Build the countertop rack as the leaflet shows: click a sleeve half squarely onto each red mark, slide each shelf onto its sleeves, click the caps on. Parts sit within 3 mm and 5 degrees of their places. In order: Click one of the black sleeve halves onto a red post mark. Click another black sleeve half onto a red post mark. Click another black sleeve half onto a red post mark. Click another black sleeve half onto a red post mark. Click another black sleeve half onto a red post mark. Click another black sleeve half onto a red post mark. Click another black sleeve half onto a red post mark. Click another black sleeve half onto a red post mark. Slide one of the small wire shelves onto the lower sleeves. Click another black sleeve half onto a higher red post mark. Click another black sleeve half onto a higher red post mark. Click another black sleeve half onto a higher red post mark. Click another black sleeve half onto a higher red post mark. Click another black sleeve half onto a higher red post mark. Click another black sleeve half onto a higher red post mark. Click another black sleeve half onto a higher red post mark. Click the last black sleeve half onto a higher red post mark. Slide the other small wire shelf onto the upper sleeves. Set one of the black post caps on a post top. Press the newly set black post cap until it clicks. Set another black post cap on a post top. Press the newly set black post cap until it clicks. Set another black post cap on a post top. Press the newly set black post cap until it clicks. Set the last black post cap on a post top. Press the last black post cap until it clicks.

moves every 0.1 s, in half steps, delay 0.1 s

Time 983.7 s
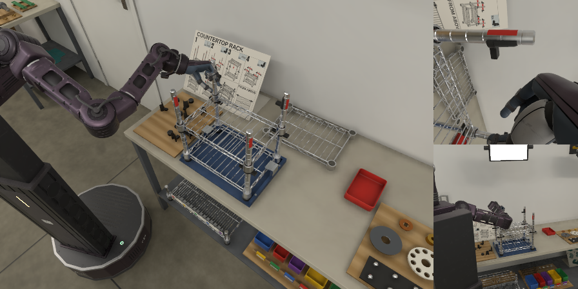C549 R487646440558568454568492573013t513521605i513558606m506537562r492534555l482533550e413628386

hold
hold
hold
hold
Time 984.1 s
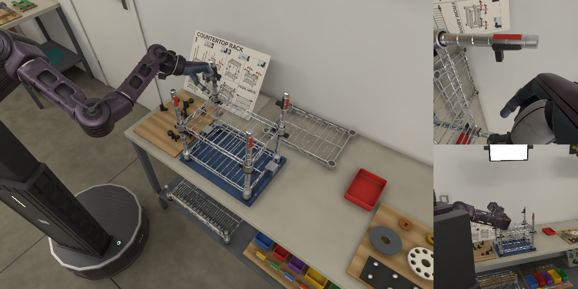C549 R487648440557568454568492573013t513521605i513558606m506537562r492534555l482533550e409628387

hold
hold
hold
hold
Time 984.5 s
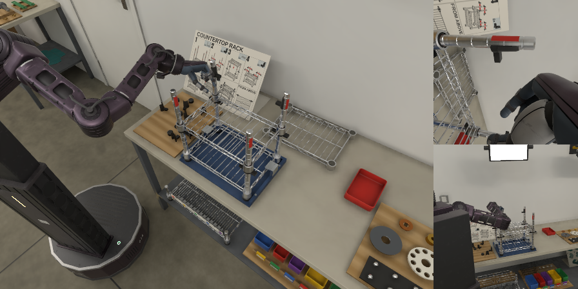C549 R486647440557568454568492573013t513521605i513558606m506537562r492534555l482533550e410628387

hold
hold
R478514514500498500500
R459534529500496500500
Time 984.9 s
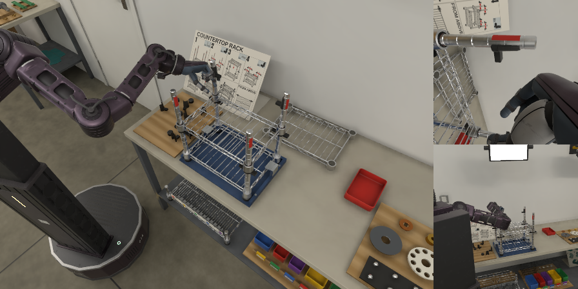C549 R486648440557568454568492573013t513521605i513558606m506537562r492534555l482533550e410628387

R440552544502494499500
R431560552502494499500
R425568553503494501500
R428572551501494502500e490530514
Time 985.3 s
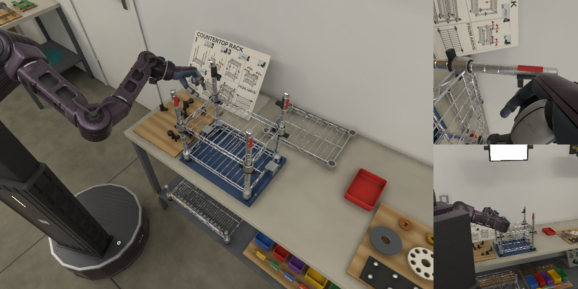C549 R474658448559568457565491575013t513521605i513558606m506537562r492534555l482533550e407632388

R434580545e489532516
R441588538498496501500
R451596532496496500500
R461600525494498502500
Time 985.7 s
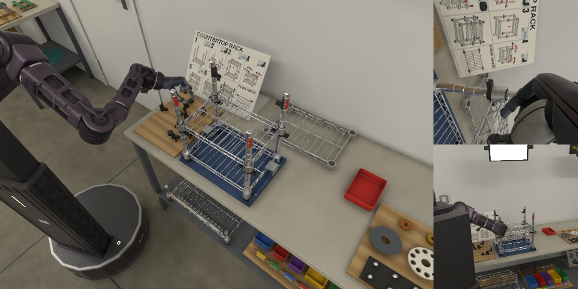C549 R462675457560568458563492577013t513521605i513558606m506537562r492534555l482533550e405639391

R471606518494500502500
R480608513494502502500
R483610511492502503500
R486602511492502503500e477540539
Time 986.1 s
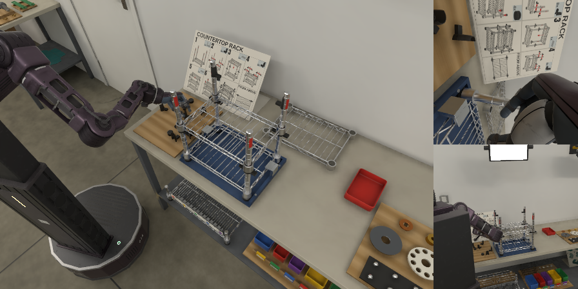C549 R457696460560566455563496577013t513521605i513558606m506537562r492534555l482533550e399650397

R489588509
R492568505497500502500
R494538502
R496514500498500501500
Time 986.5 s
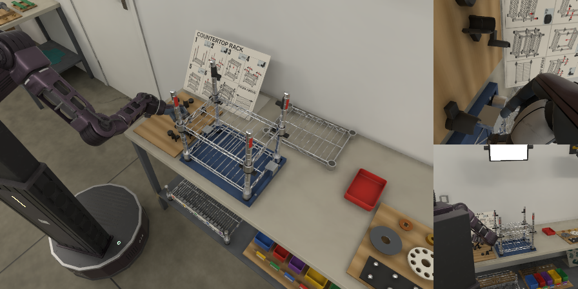C549 R455713461558566452564500577013t513521605i513558606m506537562r492534555l482533550e394657405

R498500501
hold
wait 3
R499498498
hold
